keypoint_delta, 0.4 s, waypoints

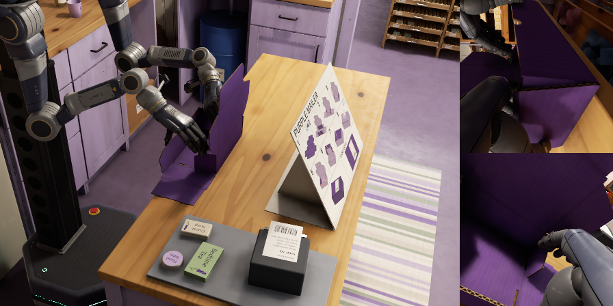R -92 845 1191, 18 98 -8, 89 -19 -40, 96, tips 15 -17 121, 21 109 122, 3 112 122, -13 109 120, -27 102 103. L 29 867 1355, 66 67 -34, 36 12 93, 41, tips 13 -22 123, 19 -82 125, 3 -75 125, -12 -73 122, -27 -75 109. Base. Camera 1810, 2 59 81, 100 -4 0

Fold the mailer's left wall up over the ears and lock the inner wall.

R504500497497499502498502502t500507502i500496501m501495501r500495501l500500499 L501500500498500495501501503t501497500i500502500m500500500r500500500l500500500 B500500500
